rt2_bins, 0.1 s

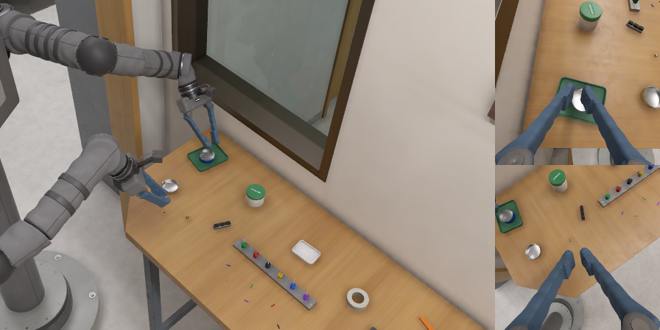R 596 -56 158, 46 29 -84, 53 -85 0, 11. L 647 268 66, 51 -37 -78, -59 -81 0, 13. Camera 935 -990 1386, -9 67 -74, 97 22 8

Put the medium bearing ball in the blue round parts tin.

0 128 128 128 128 128 128 232 123 126 136 128 128 118 228
